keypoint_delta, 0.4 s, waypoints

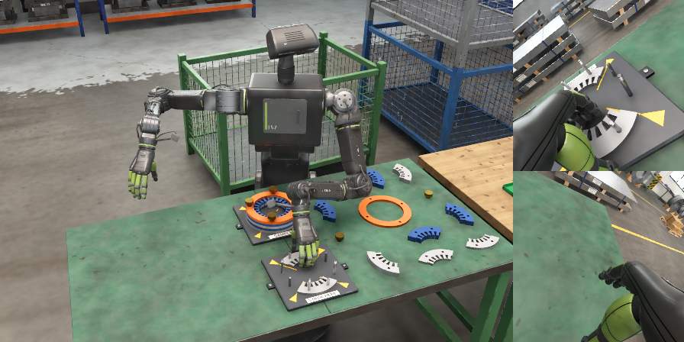R -404 1049 1577, 1 100 0, -25 0 -97, 96, tips 15 -12 123, 21 106 124, 4 106 125, -13 107 122, -28 104 102. L 127 1186 1350, -9 99 -5, -29 2 96, 70, tips 15 -3 125, 21 -87 125, 4 -90 125, -13 -88 122, -27 -88 109. Base. Camera 1217, -1 53 85, 100 1 0

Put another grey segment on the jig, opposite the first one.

R500500500 L502486500501500494497500507t500492500i500504500m501498500l500499500
